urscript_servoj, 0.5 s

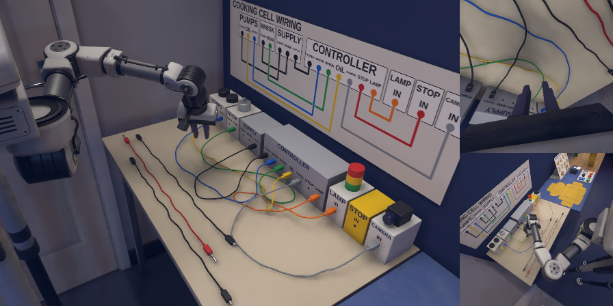R joints -76 103 89 124 -81 -87 -99, 676 149 119, 22 26 -94, -76 65 0, 24. Torso joints 578. Base. Camera 237 -749 715, 43 71 -56, 86 -52 0
servoj([-1.3256, 1.7949, 1.5465, 2.1662, -1.4207, -1.5177, -1.7279])
rq_move(200)
set_torso([0.578])
set_base([0.000, 0.000, 0.0000])

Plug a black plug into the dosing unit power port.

servoj([-1.5877, 1.7952, 1.5493, 2.1472, -1.4277, -1.5460, -1.8058])
set_base([0.000, 0.000, 0.0001])
